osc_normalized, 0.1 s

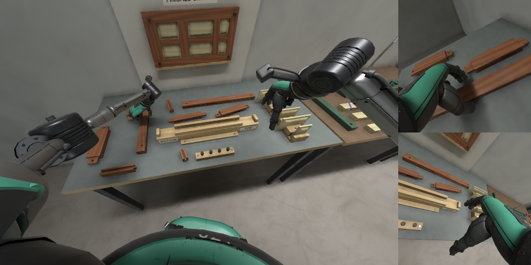R 473 -152 1020, 0 0 -100, 100 0 0, 96, tips 15 -12 123, 24 105 124, 6 106 125, -10 40 66, -21 39 60. L 600 421 808, 24 8 -97, 35 -94 1, 59, tips 15 -10 124, 24 -84 126, 6 -84 125, -10 -40 66, -21 -39 60. Base. Head 10 46. Camera 121 14 1318, 62 12 -78, 17 -99 -2

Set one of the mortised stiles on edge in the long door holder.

[0.000, 0.000, 0.000, 0.000, 0.000, 0.000, -1.00, 0.000, 0.000, 0.000, 0.000, 0.000, 0.000, 0.000, 0.000, 0.000, 0.000, 0.000, 0.000, 0.000, 0.000, 0.000, 0.005, -0.002, -0.040, 0.000, 0.000, 0.000, 0.19, 0.000, -0.026, 0.000, 0.000, 0.032, 0.000, 0.000, 0.026, 0.000, 0.000, 0.000, 0.000, 0.000, 0.000, 0.000, 0.000, 0.000, 0.000, 0.000, 0.000]
